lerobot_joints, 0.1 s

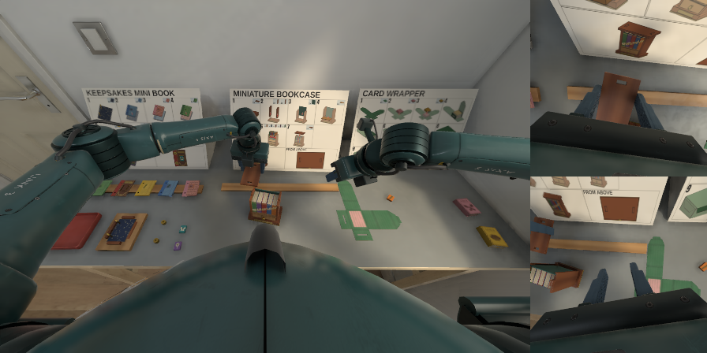R joints 93 63 -103 131 -119 65 59, 428 -204 165, 44 13 -89, 27 -96 0, 40. L joints 77 18 -91 80 -110 78 56, 533 44 83, 18 -2 -98, -16 -99 -1, 59. Torso joints 418. Base. Head 0 50. Camera 107 0 542, 65 0 -76, 0 -100 0
{"right_j1.pos": 93.0, "right_j2.pos": 63.5, "right_j3.pos": -103.0, "right_j4.pos": 131.0, "right_j5.pos": -119.3, "right_j6.pos": 65.3, "right_j7.pos": 58.8, "right_grip.pos": 36, "left_j1.pos": 77.2, "left_j2.pos": 17.6, "left_j3.pos": -90.7, "left_j4.pos": 79.9, "left_j5.pos": -110.1, "left_j6.pos": 78.1, "left_j7.pos": 55.5, "left_grip.pos": 54, "t1.pos": 418.0, "forward.pos": 0.0, "left.pos": 0.0, "turn_left.pos": 0.0, "pan.pos": 0.0, "tilt.pos": 49.7}

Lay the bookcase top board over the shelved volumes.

{"right_j1.pos": 93.0, "right_j2.pos": 63.5, "right_j3.pos": -103.0, "right_j4.pos": 131.0, "right_j5.pos": -119.3, "right_j6.pos": 65.3, "right_j7.pos": 58.8, "right_grip.pos": 36, "left_j1.pos": 78.8, "left_j2.pos": 17.3, "left_j3.pos": -90.0, "left_j4.pos": 79.4, "left_j5.pos": -107.7, "left_j6.pos": 78.1, "left_j7.pos": 45.7, "left_grip.pos": 52, "t1.pos": 418.0, "forward.pos": 0.0, "left.pos": -0.2, "turn_left.pos": 0.0, "pan.pos": 0.0, "tilt.pos": 49.7}
